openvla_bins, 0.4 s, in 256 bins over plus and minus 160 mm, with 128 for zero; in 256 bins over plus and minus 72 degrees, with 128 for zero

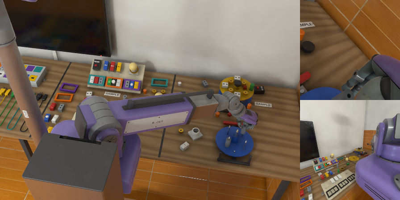R 447 123 1556, 1 68 73, 100 -6 5, 14, tips 14 32 122, 24 61 123, 6 60 123, -7 29 65, -17 31 57. Base. Camera 1312, 0 -69 -72

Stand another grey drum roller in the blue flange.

129 141 142 128 128 128 1 128 128 128 128 128 128 128 128 128 128 128 128 128 128 128 128 128 128
